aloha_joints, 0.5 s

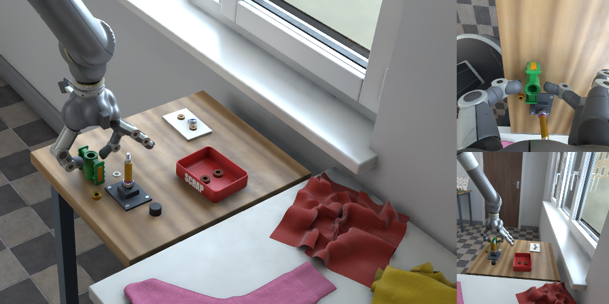R joints -8 30 -12 118 1 38 5, 527 -19 42, 0 0 -100, 90 -44 0, 39, tips 0 -32 158, 30 122 160, 0 30 160, -30 124 157. Torso joints 669. Base. Camera -487 -713 1007, 74 29 -60, 42 -91 8
[-0.136, 0.529, -0.203, 2.065, 0.020, 0.657, 0.083, 0.25, 0.000, -0.032, 0.158, 0.030, 0.122, 0.160, 0.000, 0.030, 0.160, -0.030, 0.124, 0.157, 0.669, 0.000, 0.000, 0.000]

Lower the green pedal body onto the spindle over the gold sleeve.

[-0.135, 0.528, -0.202, 2.065, 0.022, 0.654, 0.084, 0.06, 0.000, -0.022, 0.158, 0.030, 0.125, 0.157, 0.000, 0.017, 0.160, -0.030, 0.124, 0.158, 0.669, 0.000, 0.000, 0.000]
